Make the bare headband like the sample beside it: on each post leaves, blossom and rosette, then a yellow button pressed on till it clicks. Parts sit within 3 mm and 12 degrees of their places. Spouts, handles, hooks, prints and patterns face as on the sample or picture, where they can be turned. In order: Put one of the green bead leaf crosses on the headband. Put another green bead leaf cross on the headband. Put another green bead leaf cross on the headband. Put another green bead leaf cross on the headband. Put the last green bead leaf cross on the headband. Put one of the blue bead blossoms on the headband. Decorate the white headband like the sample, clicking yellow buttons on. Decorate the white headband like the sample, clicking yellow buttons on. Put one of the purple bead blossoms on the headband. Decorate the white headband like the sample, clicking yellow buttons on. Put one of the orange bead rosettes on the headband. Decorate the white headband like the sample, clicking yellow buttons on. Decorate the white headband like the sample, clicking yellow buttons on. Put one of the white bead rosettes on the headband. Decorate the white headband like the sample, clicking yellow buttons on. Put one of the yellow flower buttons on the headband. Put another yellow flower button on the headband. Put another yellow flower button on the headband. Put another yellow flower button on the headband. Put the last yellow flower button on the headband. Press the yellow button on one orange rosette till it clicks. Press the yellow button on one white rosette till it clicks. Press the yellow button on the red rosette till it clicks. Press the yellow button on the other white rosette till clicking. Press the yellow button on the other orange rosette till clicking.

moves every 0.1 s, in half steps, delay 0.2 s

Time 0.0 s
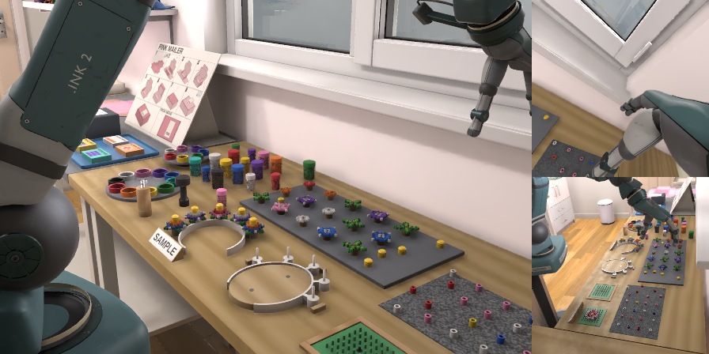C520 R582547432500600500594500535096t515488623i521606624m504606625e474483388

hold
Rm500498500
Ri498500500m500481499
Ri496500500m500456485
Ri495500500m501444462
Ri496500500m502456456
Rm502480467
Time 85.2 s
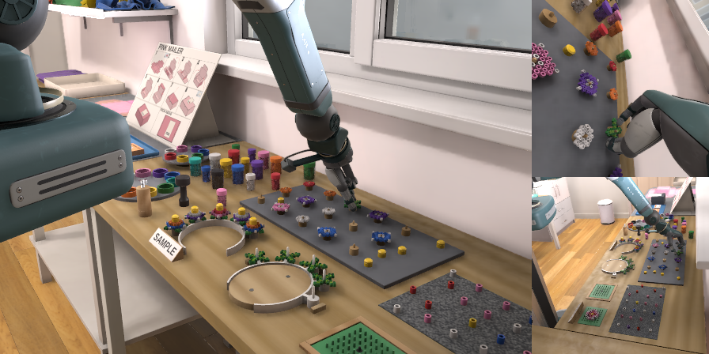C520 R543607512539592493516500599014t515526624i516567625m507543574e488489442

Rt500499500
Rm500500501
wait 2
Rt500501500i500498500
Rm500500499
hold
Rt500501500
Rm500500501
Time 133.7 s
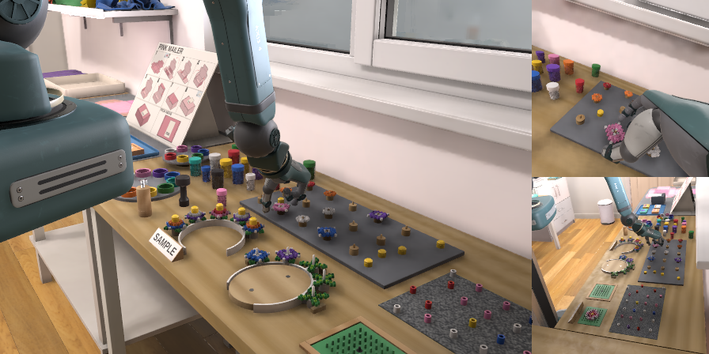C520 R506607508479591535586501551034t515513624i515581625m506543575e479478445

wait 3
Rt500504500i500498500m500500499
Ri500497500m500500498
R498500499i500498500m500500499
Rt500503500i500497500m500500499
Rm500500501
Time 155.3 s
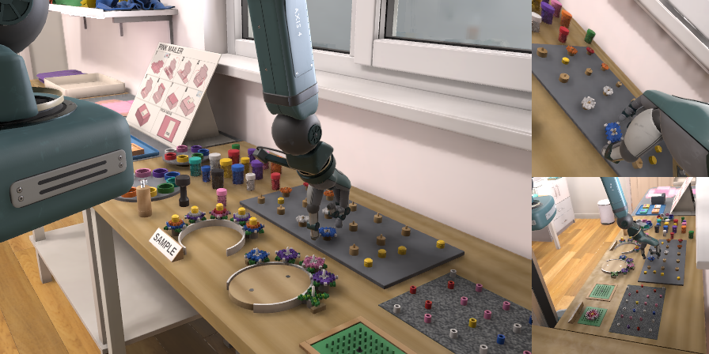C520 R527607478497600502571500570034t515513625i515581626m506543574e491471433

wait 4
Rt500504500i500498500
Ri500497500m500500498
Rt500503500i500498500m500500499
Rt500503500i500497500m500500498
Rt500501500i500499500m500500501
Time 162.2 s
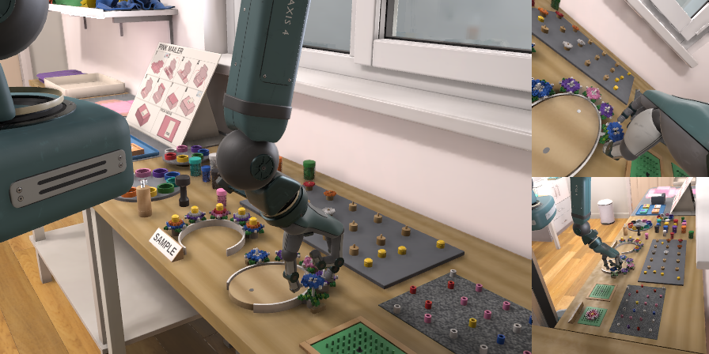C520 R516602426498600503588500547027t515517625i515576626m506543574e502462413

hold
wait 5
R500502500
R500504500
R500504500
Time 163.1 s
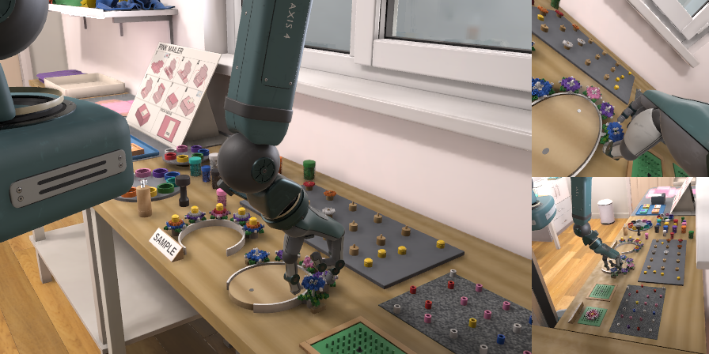C520 R516603426498600503588500547027t515517625i515576626m506543574e502463413

R500504500
hold
hold
hold
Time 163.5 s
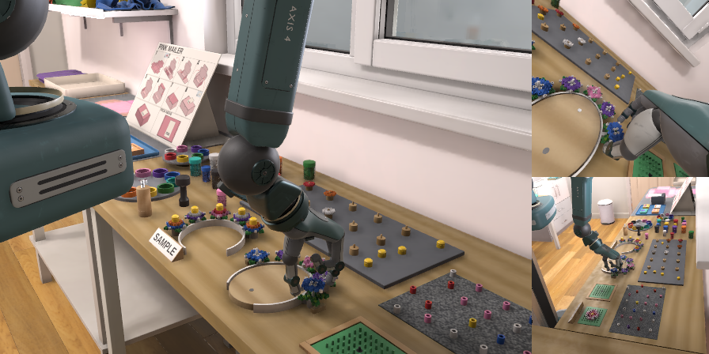C520 R516604426498600503588500547027t515517625i515576626m506543574e503464414

R500504500
R500508500498498499500
R499506502497492497500
R499502502494488495500
R497500500490482494500
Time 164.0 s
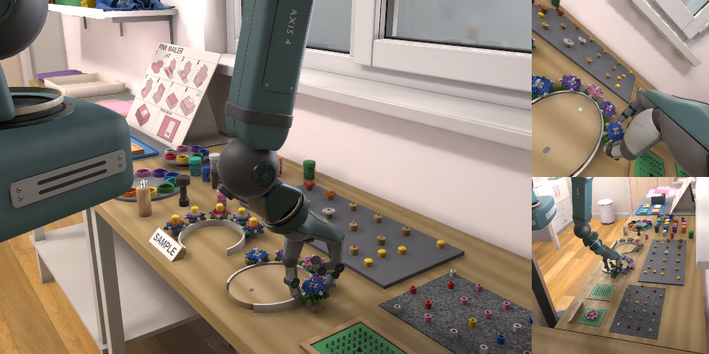C520 R516605426498600503588500547027t515517625i515576626m506543574e503465414

R496500502486476491500
R497500503485474490500
R497500503486474488500
R497498503486474488500
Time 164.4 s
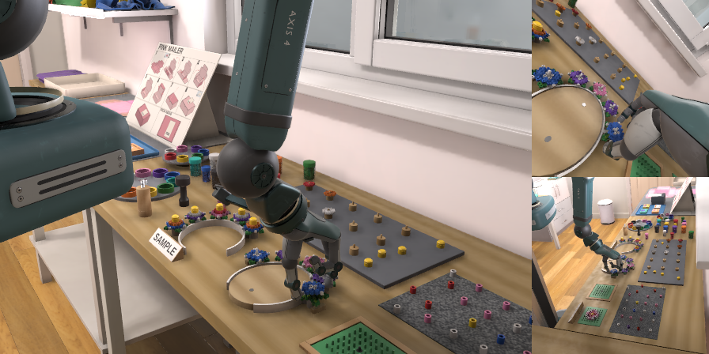C520 R516605426503600496582500558027t515517625i515576626m506543574e503465415

R496498502486474488500
R496500502488474487500
R496500502489476485500
R499500502491482489500
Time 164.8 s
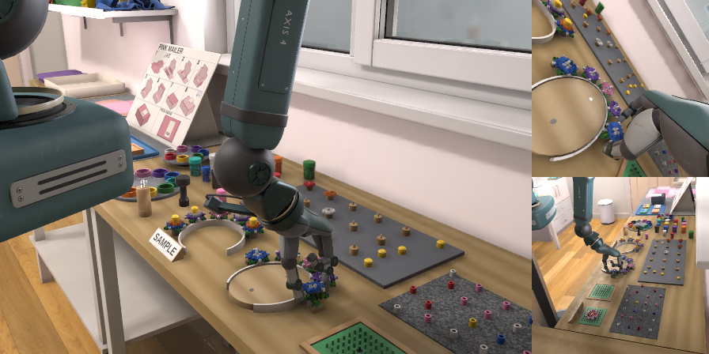C520 R516605427513598488569500572027t515517625i515576626m506543574e502465416

R499500502495488493500
hold
R500500500498498499500
R500500500
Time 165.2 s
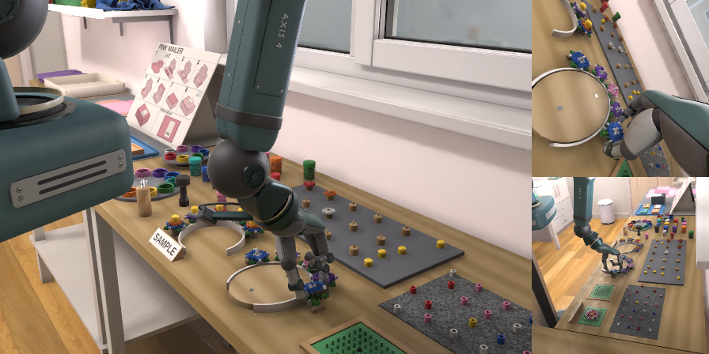C520 R515605427523596484559500581027t515517625i515576626m506543574e501466418

hold
Rt500497500i500503500
hold
hold
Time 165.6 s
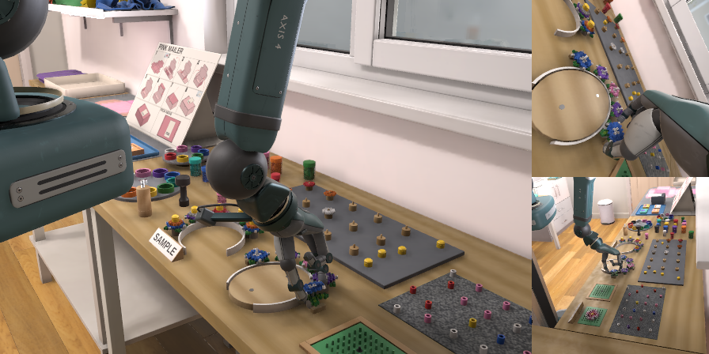C520 R515605427523596483558500581027t515517625i515576626m506543574e501466418

hold
R500498500
R500486500
R500472506502500501500
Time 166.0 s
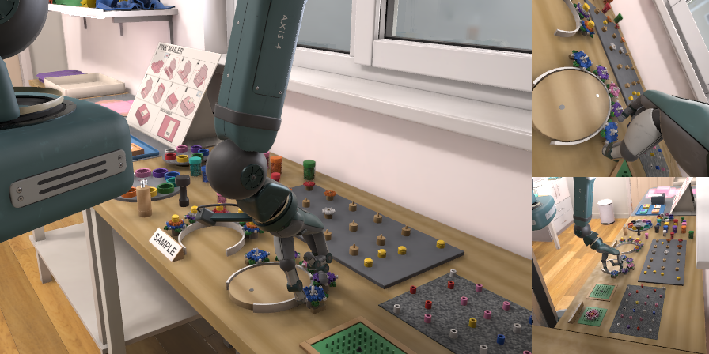C520 R515605427523596483558500581031t515515625i515579626m506544574e501466418

R498466530507502504500
R498470558513504506500
R497482587519506508500
R496492604524508512500
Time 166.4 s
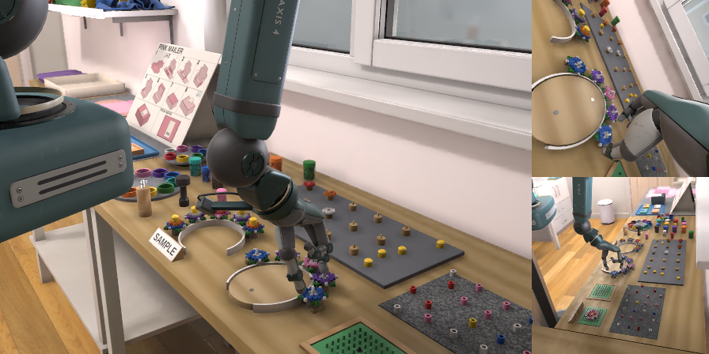C520 R515601429522596485559499581032t515515625i515579626m506544574e499462418

R495498611524510515500
R494498613524510515500
R494498613524512515500
R494500613524512518500
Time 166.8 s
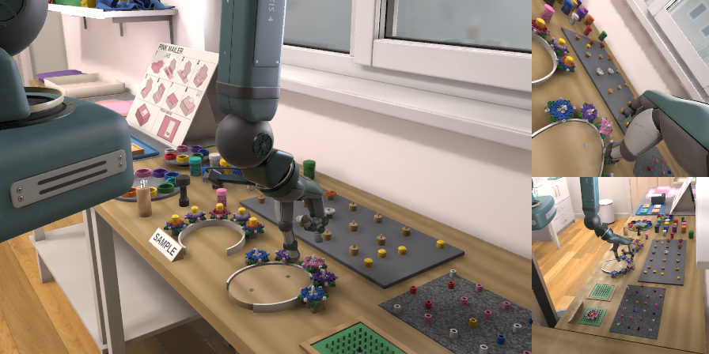C520 R515598449514599499564492577032t515515625i515579626m506544574e492460425

R494500613524514518500
R494500613524514518500
R494500613523514519500
R494500613522516521500
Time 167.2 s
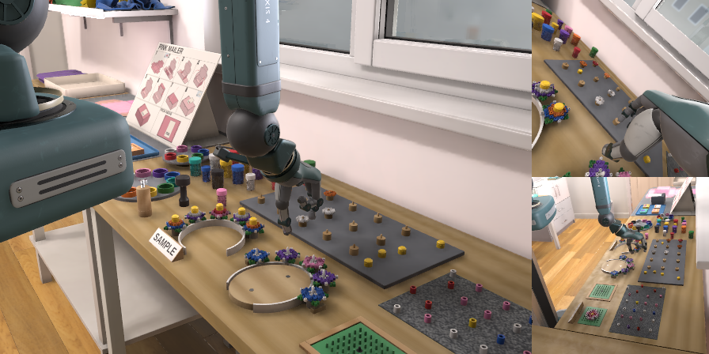C520 R513598472502599514571488569032t515515625i515579626m506544574e486463432

R495500611522516521500
R494500610522516521500
R495502611523516522500
R495502611523518522500
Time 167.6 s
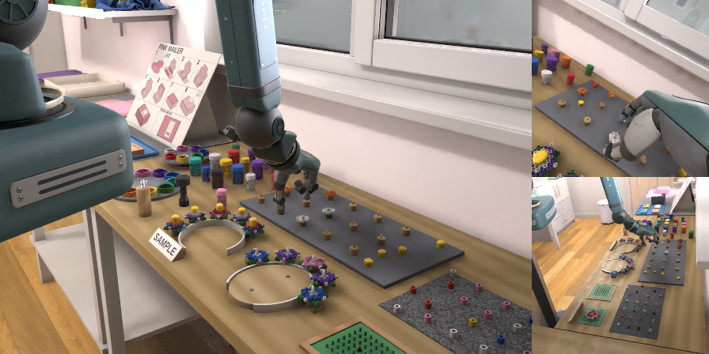C520 R512598496491595529580490559032t515515625i515579626m506544574e481468439

R496508607520518522500
R496514601519516521500
R497528578516512516500
R499540551511508512500
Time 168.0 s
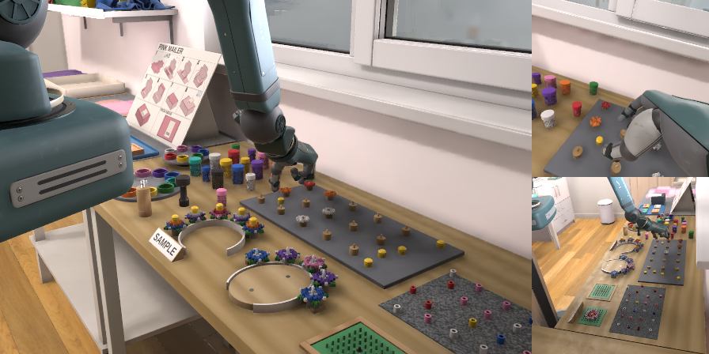C520 R510599519480587545588495547032t515515625i515579626m506544574e478477445

R501540524
R502530507
R501516498
hold
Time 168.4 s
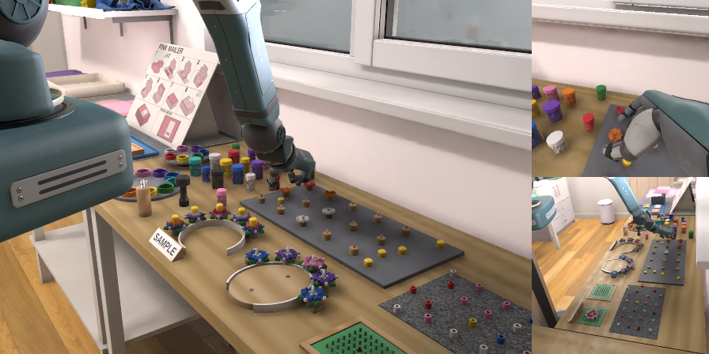C520 R510605532476582552591500542032t515515625i515579626m506544574e476489449

hold
hold
hold
hold
R501500498t500506500i500489500
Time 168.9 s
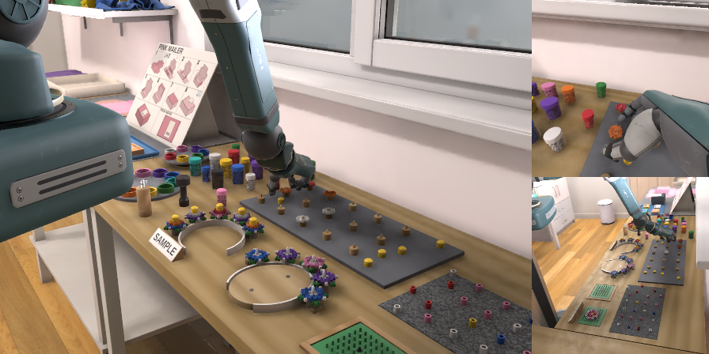C520 R510608532476581553591500542032t515515625i515579626m506544574e476491450

hold
Rt500506500i500494500
Rt500505500i500496500
Rt500505500
Rt500505500
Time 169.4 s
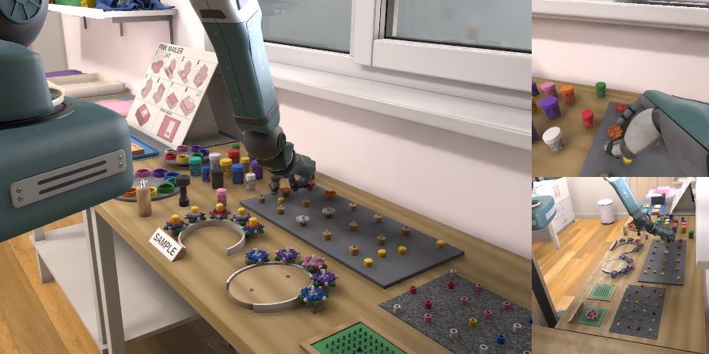C520 R510608531476582553591500542022t515520625i515570626m506544574e477491450

Rt500503499i501496499m500500499
Rt500502500i500500499m500500501
hold
Rm500500501
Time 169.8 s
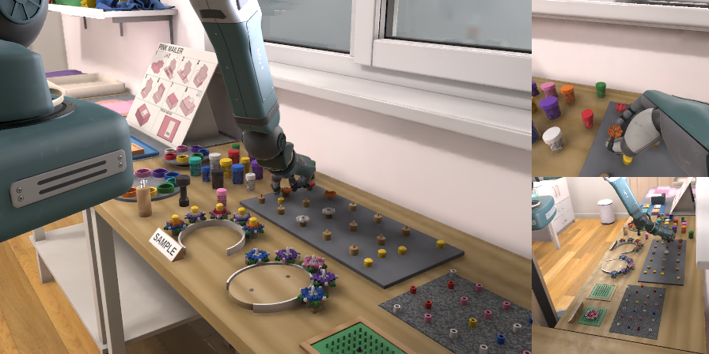C520 R510608531476582553591500542015t516525624i516567625m506543574e477491450

hold
Rt500501499i500499500m500500499
hold
Rt500502499i500501500
Ri500501500m500500499
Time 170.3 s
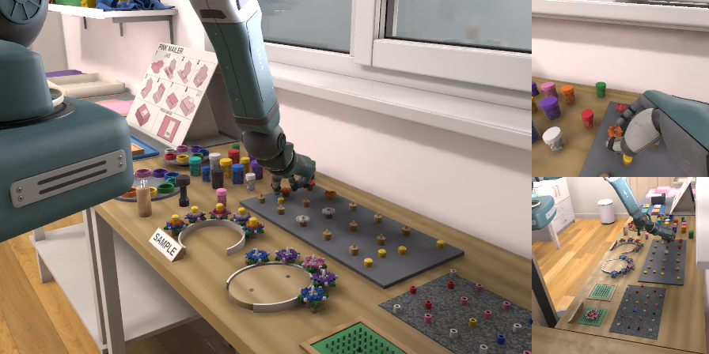C520 R510608531476582553591500542015t516526625i515568625m506544575e477491450

hold
Rm500500499
Rm500500499
hold
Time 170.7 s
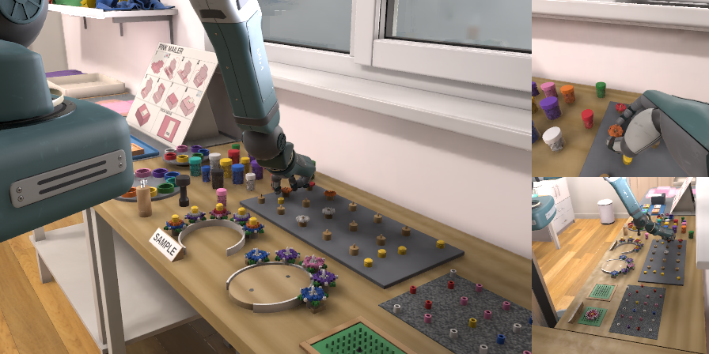C520 R510608531476582553591500542014t516527624i516568625m506544573e477491450

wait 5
Rt499498500i499501500m500500501
Rt499496501i499502501
Ri500503501m500500502
Rt500497500i500502500
Rt500498500
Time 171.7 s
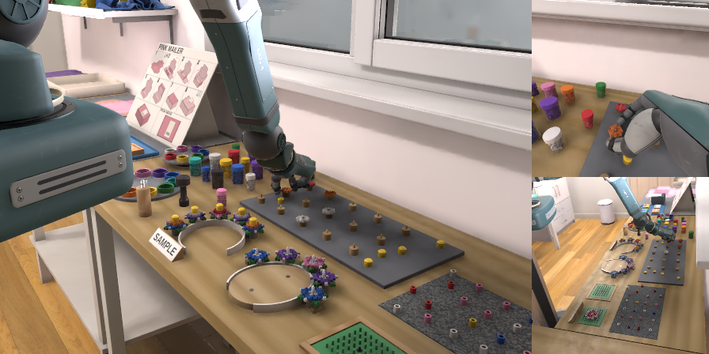C520 R510608531476582553591500542017t515525624i515570625m506544573e477491450

hold
hold
hold
Rt500502500i500499500m500500499
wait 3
Rt500501500
hold
Ri500499500m500500499
hold
Rt500502500i500497500m500500501
Rt500501500i500499500m500500501
Rt500501500m499500500
Rt500501500i500499500m499500500
Ri500499500m500500499
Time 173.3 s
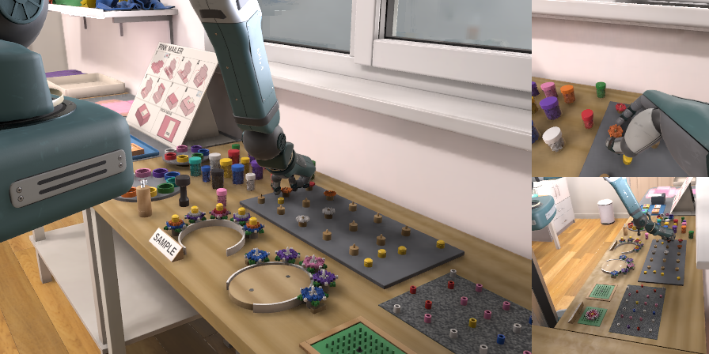C520 R510608531476582553591500542015t515526624i515568625m507544574e477491450

Rm500500501
Rt500501500m501500500
Rm500500501
Rm500500499
Ri500499500
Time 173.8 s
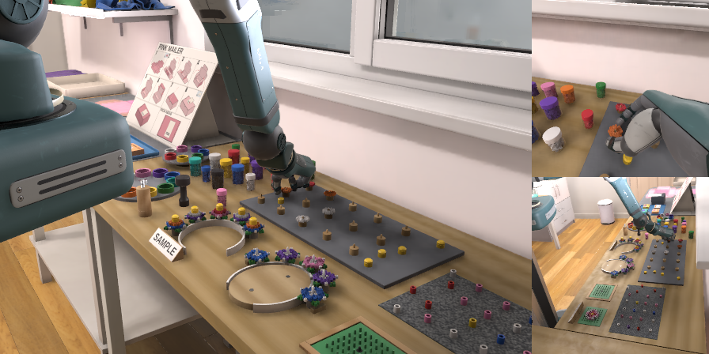C520 R510608531476582553591500542014t515527624i515567625m506543574e477491450

hold
Rt500501500
hold
hold
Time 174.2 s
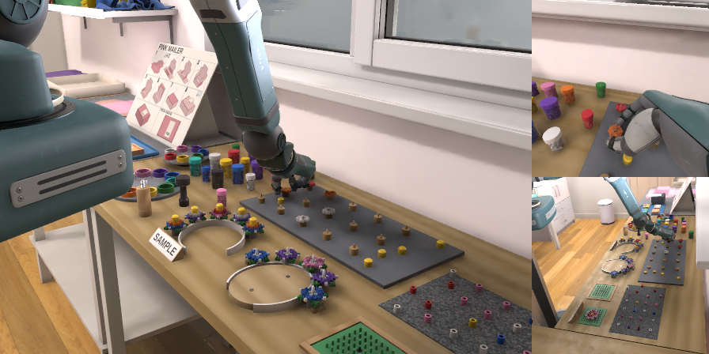C520 R510608531476582553591500542013t516527624i515567625m506543573e477491450

Ri500499500
hold
hold
hold
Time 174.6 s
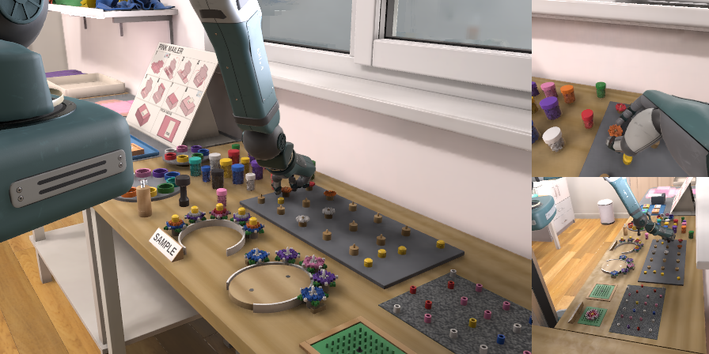C520 R510608531476582553591500542013t516528624i515567625m506543573e477491450

hold
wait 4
Ri500499500
Rt500499500i500501500
hold
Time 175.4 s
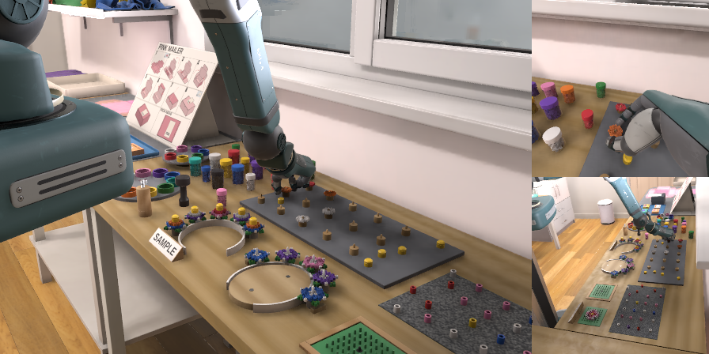C520 R510608531476582553591500542013t516528624i515567625m506543573e477491450

hold
Ri500499500
Rm500500501
hold
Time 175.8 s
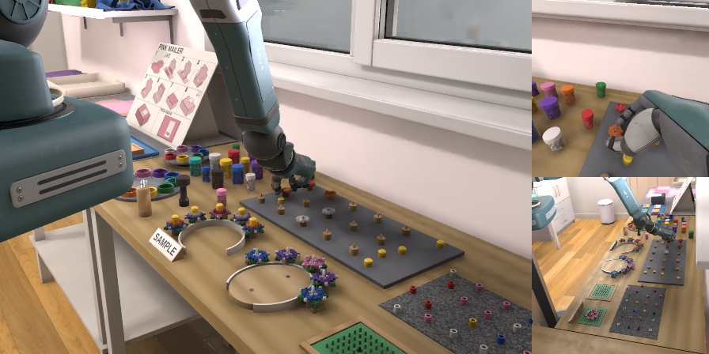C520 R510608531476582553591500542014t515527625i516568625m506543573e477491450

hold
Rm500500501
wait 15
R500494500
R500490500
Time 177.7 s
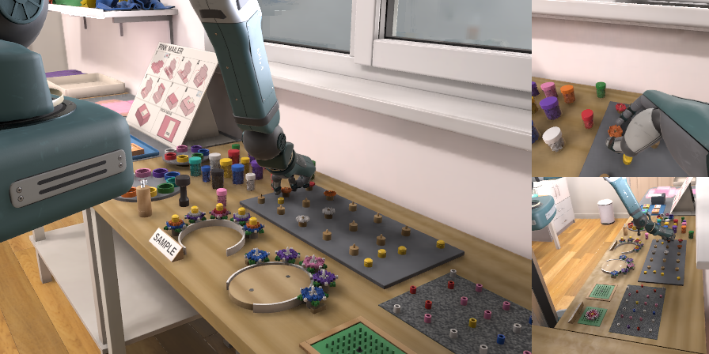C520 R510608531476582553591500542014t515527624i516567626m506543574e477491450

R500488500
R500490500
R500492500
hold
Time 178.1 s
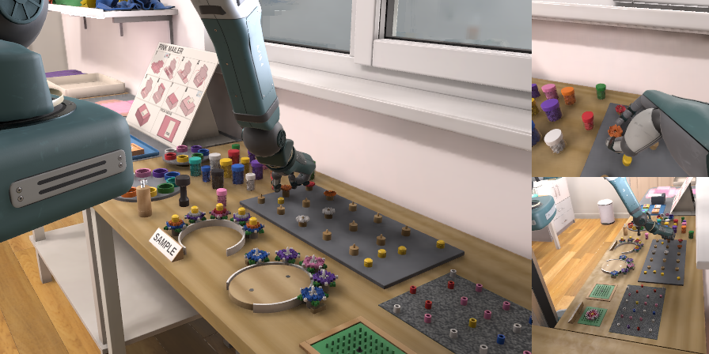C520 R510606531476582553591500542014t515527624i516567626m506543574e476489449

hold
hold
R501488496
R498476487500502500500
R493468462
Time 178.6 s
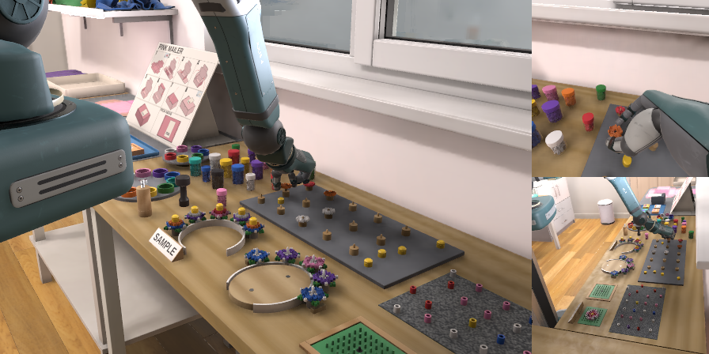C520 R510604531476582553591500542014t515527624i516567626m506543574e476488449

R486470436500504500500
R481478414500504500500
R479490401500506500500
R479498395500506500500
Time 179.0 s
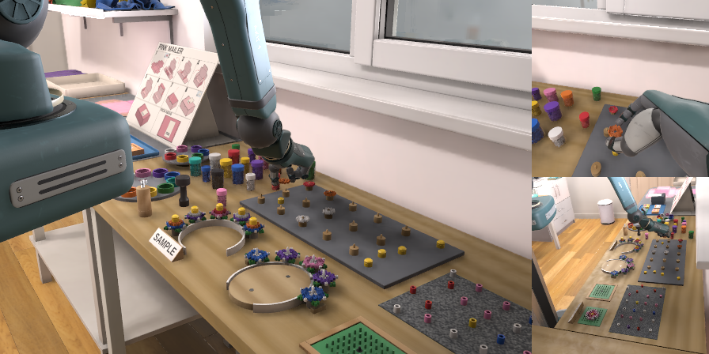C520 R508599522477581553592500540014t515527624i516567626m506543574e477480447

R477500394499508502500
R477500394499508502500
R477502394500508500500
R477502394500508500500
